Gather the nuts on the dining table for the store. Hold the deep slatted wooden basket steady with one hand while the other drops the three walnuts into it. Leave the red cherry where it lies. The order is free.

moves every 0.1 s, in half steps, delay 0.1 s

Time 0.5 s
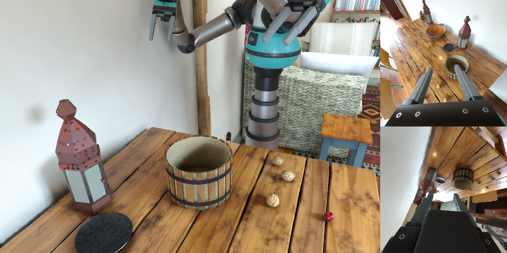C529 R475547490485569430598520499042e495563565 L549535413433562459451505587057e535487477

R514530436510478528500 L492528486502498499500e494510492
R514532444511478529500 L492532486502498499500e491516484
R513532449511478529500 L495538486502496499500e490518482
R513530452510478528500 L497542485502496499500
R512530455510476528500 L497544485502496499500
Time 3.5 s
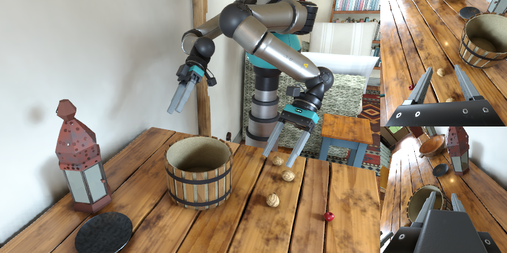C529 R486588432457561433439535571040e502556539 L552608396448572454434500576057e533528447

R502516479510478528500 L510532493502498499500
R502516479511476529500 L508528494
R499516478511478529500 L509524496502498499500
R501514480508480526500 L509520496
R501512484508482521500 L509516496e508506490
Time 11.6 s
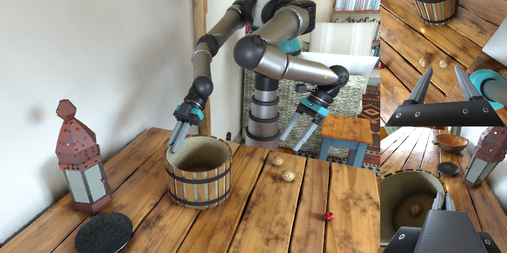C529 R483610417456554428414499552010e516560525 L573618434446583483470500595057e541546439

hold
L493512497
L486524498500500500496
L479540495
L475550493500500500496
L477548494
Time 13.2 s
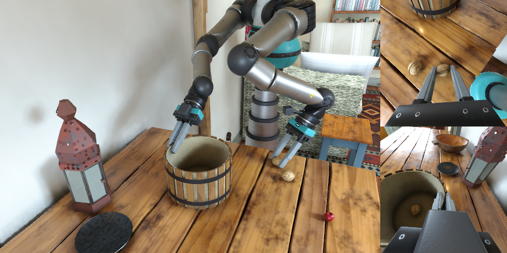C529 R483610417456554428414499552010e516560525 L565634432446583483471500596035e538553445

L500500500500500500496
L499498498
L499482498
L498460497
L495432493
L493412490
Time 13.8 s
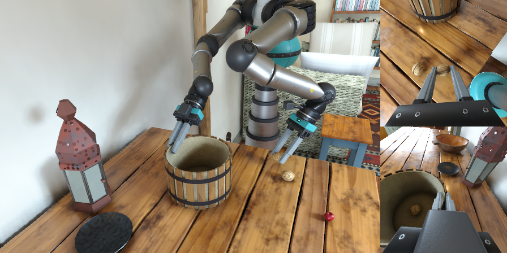C529 R483610417456554428414499552010e516560525 L564626431447583483471500596035e536548445

L492400486
L489396481500498503500e486428508
L479404463499498506500e490412507
L464416445499500506500e493406515
L445434436499500506500e483422532
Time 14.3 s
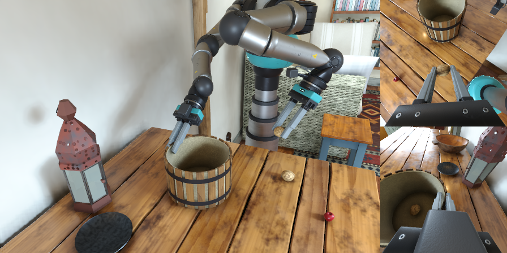C529 R483610417456554428414499552010e516560525 L559599423445581483470500595035e532526449

L428450436e479446547
L413468442498498504500
L404484450496498505500
L399500464497498507500
L394512474497498507500
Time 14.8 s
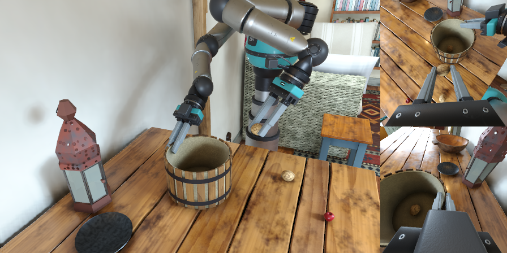C529 R483610417456554428414499552010e516560525 L535592409441579481469499595035e525518462

L396528488496498505500e479512544
L398540498496500505500e482514540
L407554504498498504500e484528533
L420566508498498504500
L437568508
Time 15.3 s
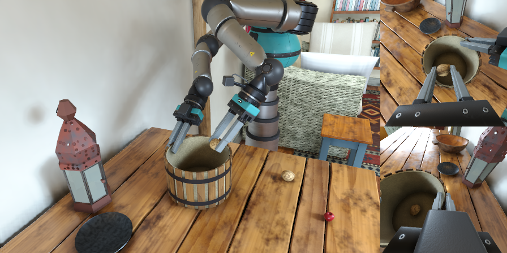C529 R483610417456554428414499552010e516560525 L509604408438576479468500595035e520524473

L455562505500500503500
L472548502
L486534500
L494516499
hold
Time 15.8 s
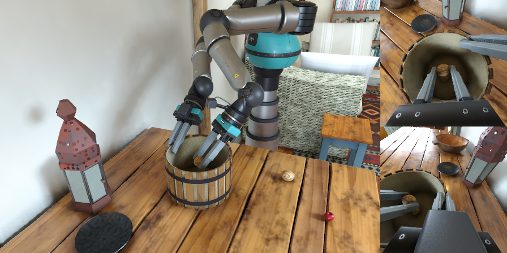C529 R483610417456554428414499552010e516560525 L502615409437575479468500595035e519533473

hold
L500498500500500500523
L500494500
L504484499
L513472498
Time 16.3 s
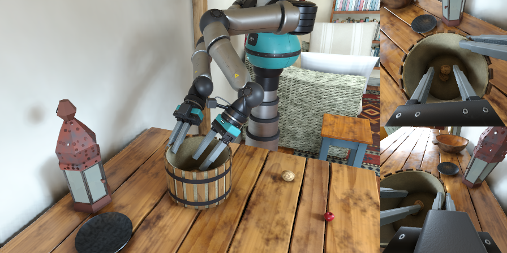C529 R483610417456554428414499552010e516560525 L502614409437575479468500595057e519531474

L527452496500496500500e503460498
L543434494500494500500
L563434495500494497500
L577446495500494497500
L587464495502492499500e514476468
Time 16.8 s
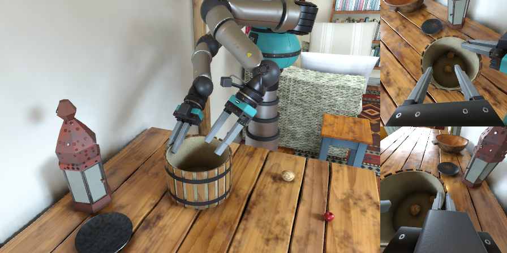C529 R483610417456554428414499552010e516560525 L516598408439575476463501593058e521521472

L597480498502492499500e520488452
L599498501502492499500e519504447
L599512501500492497500e525516438
L600522503500492497500
L597530505502492499500
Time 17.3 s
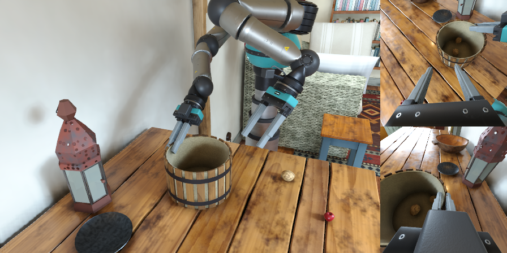C529 R483610417456554428414499552010e516560525 L543598408442576471456500590058e527522457

L595538509502492499500
L590542513502492499500
L583548517500492497500
L577552522500492497500e551548447
L560550526502494499500e544544459
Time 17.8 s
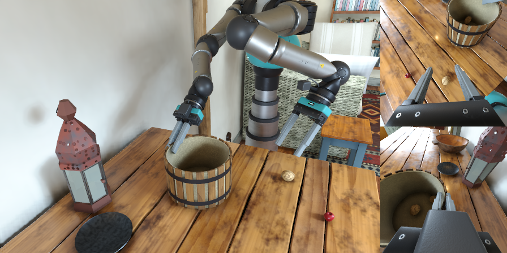C529 R483610417456554428414499552010e516560525 L567610411445577468449500586058e539536440

L541544527502494499500e533538474
L523534523
L510524518
L505512511
L501504504
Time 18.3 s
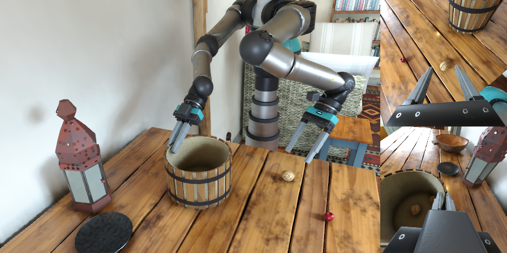C529 R483610417456554428414499552010e516560525 L574618417447578467447500585058e545543435

hold
L500502500
L500502500
hold
hold
L495512496500500500496
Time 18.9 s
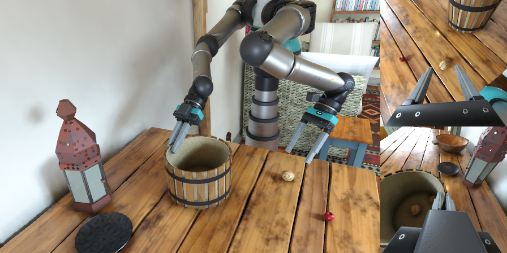C529 R483610417456554428414499552010e516560525 L574619417447578467447500585058e545543435

L490526492
L484540487500500500496
L480548485
L481548487500498500496
L486540490
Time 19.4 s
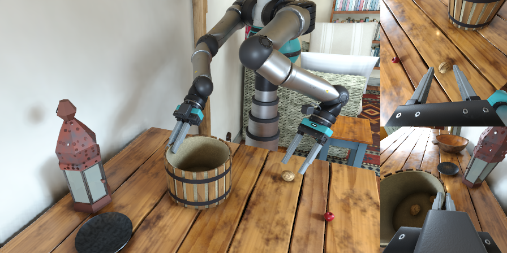C529 R483610417456554428414499552010e516560525 L570629414447578466447500585046e545547436

L490530492500500500496
L491520494
L495512496499500498496
hold
L500502500500500500496
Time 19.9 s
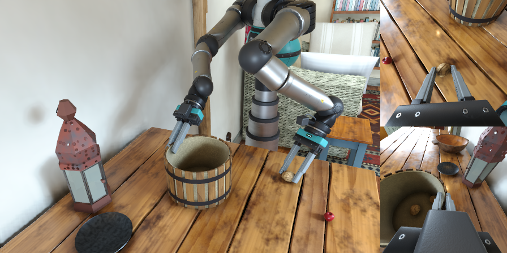C529 R483610417456554428414499552010e516560525 L568634413447578466447500585038e544549437

hold
hold
L500484500500500500496
L500462500
L497434500e484450502
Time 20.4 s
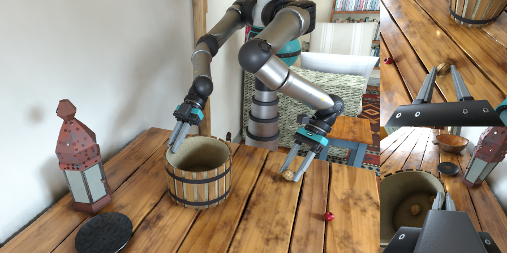C529 R483610417456554428414499552010e516560525 L568630413447577466447500585036e543547437

L497414500
L497402500500502500500
L493398497501506502500
L475402493500508503500
L453412489500508503500
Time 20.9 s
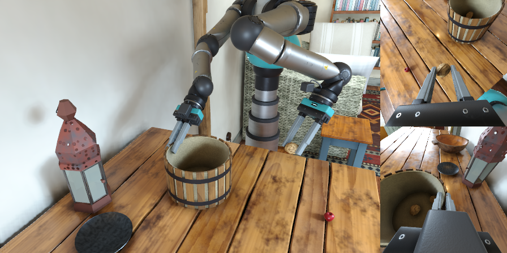C529 R483610417456554428414499552010e516560525 L566604412445577468449500586036e537531442

L428430487500508503500
L411452485498510504500
L399470485497510502500e456460577
L395486490498508501500e466470573
L393502494500508503500
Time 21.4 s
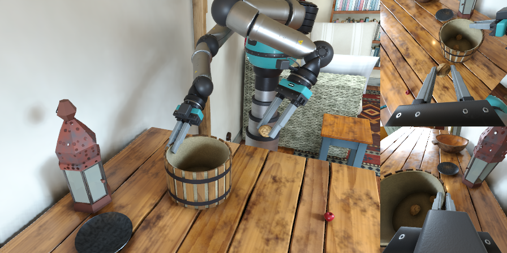C529 R483610417456554428414499552010e516560525 L541592409441576472457500590036e526519461

L394514496500510503500
L397526499500510503500
L402538500497508502500
L411552502497508502500e488526528
L422562501500508503500
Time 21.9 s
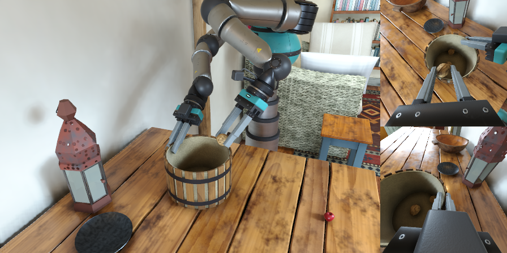C529 R483610417456554428414499552010e516560525 L514601409437574476465500594036e520523473

L441564500500506503500
L458558500498506501500
L474544498
L486532498500500500500
L494516499
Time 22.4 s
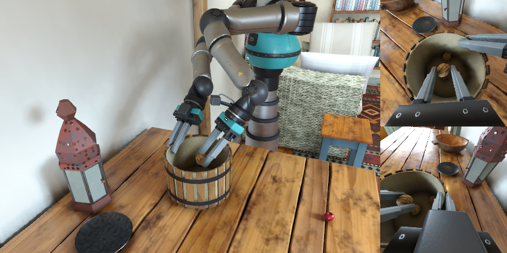C529 R483610417456554428414499552010e516560525 L503614409436574479469500595036e519533473

hold
L502500499
hold
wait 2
L499498498500500500521
L500492500
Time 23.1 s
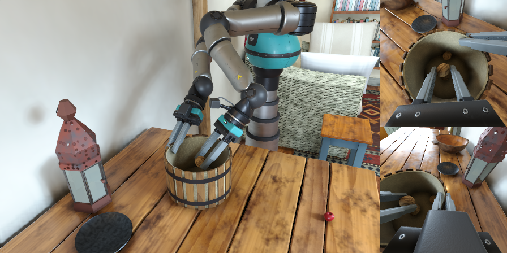C529 R483610417456554428414499552010e516560525 L503615409436574479469500595036e519533473

L506480501
L511466502
L525442497e503458498
L537422491e508444490
L552416483e514446478
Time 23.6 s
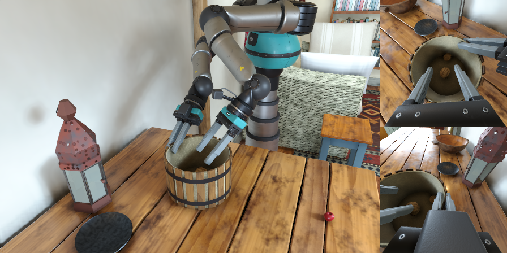C529 R483610417456554428414499552010e516560525 L507604409436573478468500595057e520524473

R500502500499500498540 L558422479e518452470
L557432477
R500498500 L549442480
R504482502 L532458487
R505466507 L520470491
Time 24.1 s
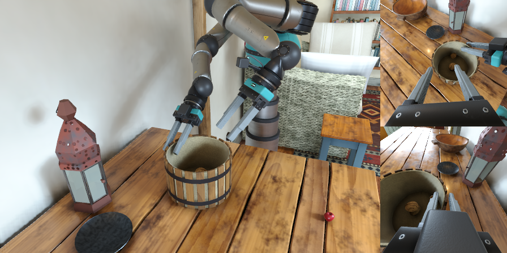C529 R483610417456554428415500552035e515560526 L522585403436574478468500595057e524514466

R510446515 L509486496
R517430527
R523426540e448468541
R527430545
R526440543
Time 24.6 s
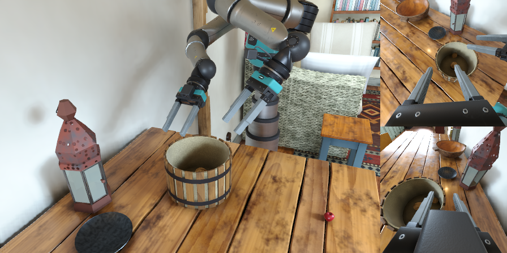C529 R487593425456554428414500552050e503553535 L523583403436574479469500595057e525513466

R523452535
R516464526 L500500500
R510476515
R505488507
hold
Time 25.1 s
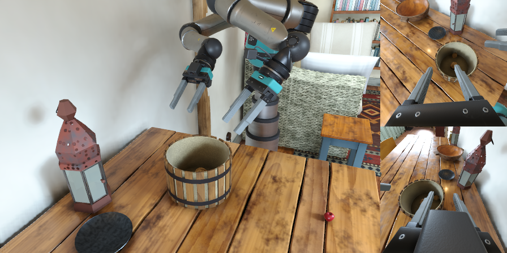C529 R492583432457554428414500552050e499549540 L523583403436574479469500595057e525513466

hold
hold
hold
hold
hold
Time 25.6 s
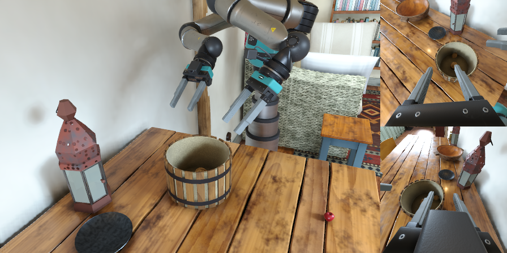C529 R492583432457554428414500552050e499549540 L523583403436574479469500595057e525513466

hold
hold
hold
hold
hold
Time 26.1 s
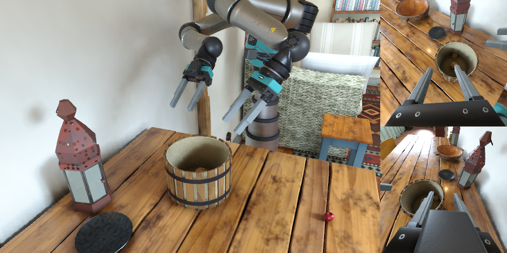C529 R492583432457554428414500552050e499549540 L523583403436574479469500595057e525513466

done
